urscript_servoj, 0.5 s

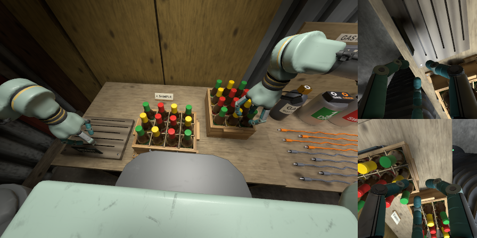R joints 102 54 -93 125 136 -111 -29, 398 -244 251, 0 0 -100, -71 71 0, 41, tips 0 -29 147, 25 14 146, -25 14 146. L joints 80 90 -84 137 -126 105 18, 284 401 174, 0 -1 -100, 100 9 0, 42, tips 0 29 147, 25 -14 146, -25 -15 146. Torso joints 384. Base. Camera 96 6 628, 57 4 -82, 7 -100 0
servoj([1.7827, 0.9499, -1.6292, 2.1755, 2.3661, -1.9427, -0.5025]) # right
rq_move(181) # right
set_thumb([0.000, -0.029, 0.147]) # right
set_index([0.025, 0.014, 0.146]) # right
set_middle([-0.025, 0.014, 0.146]) # right
servoj([1.3910, 1.5767, -1.4621, 2.3868, -2.1965, 1.8330, 0.3194]) # left
rq_move(180) # left
set_thumb([0.000, 0.029, 0.147]) # left
set_index([0.025, -0.014, 0.146]) # left
set_middle([-0.025, -0.015, 0.146]) # left
set_torso([0.384])
set_base([0.000, 0.000, 0.0000])

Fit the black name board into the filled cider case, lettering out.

servoj([1.7823, 0.9482, -1.6296, 2.1733, 2.3659, -1.9434, -0.5030]) # right
set_index([0.025, 0.014, 0.147]) # right
set_middle([-0.024, 0.014, 0.146]) # right
servoj([1.3543, 1.6727, -1.4807, 2.3712, -2.1969, 1.7611, 0.1494]) # left
rq_move(179) # left
set_thumb([0.000, 0.029, 0.146]) # left
set_index([0.024, -0.014, 0.146]) # left
set_middle([-0.026, -0.015, 0.147]) # left
set_base([0.000, 0.000, -0.0005])
